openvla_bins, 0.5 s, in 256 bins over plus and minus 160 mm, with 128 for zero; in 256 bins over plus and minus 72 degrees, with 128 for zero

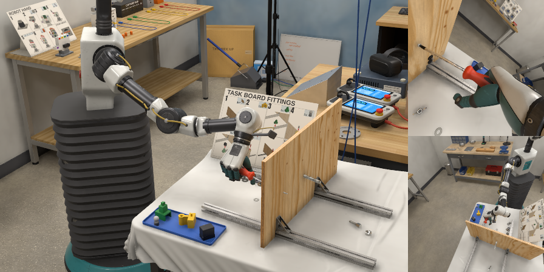R 116 162 1916, 6 89 45, -55 41 -73, 0, tips 53 16 119, 18 28 74, 6 34 67, -8 33 60, -24 37 53. Base. Camera 1853, -3 -90 -44

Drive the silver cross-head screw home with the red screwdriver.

136 121 135 150 141 117 2 128 128 128 128 128 128 128 128 128 126 130 134 128 128 128 128 128 128
